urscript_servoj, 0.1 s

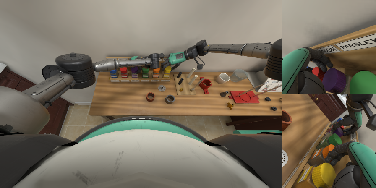R joints 82 39 -121 59 -12 54 58, 521 -189 918, 15 24 -96, -12 97 22, 53, tips 15 12 124, 24 80 125, 7 81 125, -10 40 66, -21 39 60. L joints 64 3 -96 65 24 -100 107, 520 44 918, 5 29 -95, -74 -63 -23, 53, tips 15 -13 125, 24 -81 126, 6 -81 126, -10 -40 66, -21 -39 59. Torso joints 395. Base. Head 0 63. Camera 68 0 1433, 44 0 -90, 0 -100 0
servoj([1.4235, 0.6885, -2.1145, 1.0295, -0.2106, 0.9440, 1.0135]) # right
rq_move(114) # right
set_thumb([0.015, 0.012, 0.124]) # right
set_index([0.024, 0.080, 0.125]) # right
set_middle([0.007, 0.081, 0.125]) # right
set_ring([-0.010, 0.040, 0.066]) # right
set_little([-0.021, 0.039, 0.060]) # right
servoj([1.1250, 0.0543, -1.6703, 1.1408, 0.4179, -1.7485, 1.8686]) # left
rq_move(114) # left
set_thumb([0.015, -0.013, 0.125]) # left
set_index([0.024, -0.081, 0.126]) # left
set_middle([0.006, -0.081, 0.126]) # left
set_ring([-0.010, -0.040, 0.066]) # left
set_little([-0.021, -0.039, 0.059]) # left
set_torso([0.395])
set_base([0.000, 0.000, 0.0000])
set_head([-0.0016, 1.0999])

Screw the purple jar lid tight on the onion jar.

servoj([1.4247, 0.6896, -2.1150, 1.0327, -0.2106, 0.9412, 1.0148]) # right
rq_move(164) # right
set_thumb([0.015, 0.024, 0.124]) # right
set_index([0.024, 0.068, 0.125]) # right
set_middle([0.007, 0.069, 0.125]) # right
set_ring([-0.010, 0.040, 0.065]) # right
set_little([-0.021, 0.040, 0.060]) # right
servoj([1.1255, 0.0556, -1.6709, 1.1436, 0.4175, -1.7485, 1.8685]) # left
rq_move(164) # left
set_thumb([0.015, -0.025, 0.125]) # left
set_index([0.024, -0.069, 0.126]) # left
set_middle([0.006, -0.069, 0.126]) # left
set_ring([-0.010, -0.041, 0.065]) # left
set_little([-0.021, -0.039, 0.060]) # left
set_base([0.000, 0.000, -0.0001])
